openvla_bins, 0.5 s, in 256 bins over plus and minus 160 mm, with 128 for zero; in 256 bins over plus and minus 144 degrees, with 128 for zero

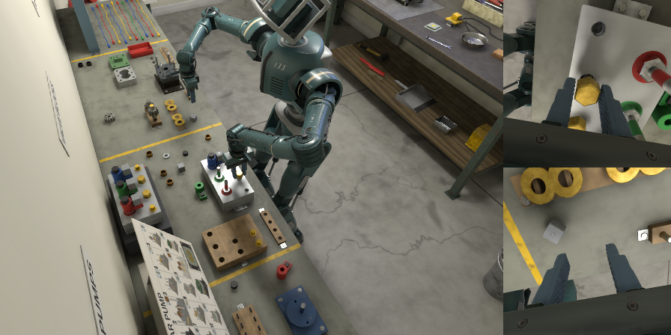R -283 -331 1699, -1 65 76, -43 -68 59, 45. L -48 24 1407, 0 66 75, -90 33 -29, 29. Base. Camera 1160, 1 -66 -75

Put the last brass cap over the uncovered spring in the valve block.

128 128 128 128 128 128 104 127 134 135 128 133 134 1 128 128 128
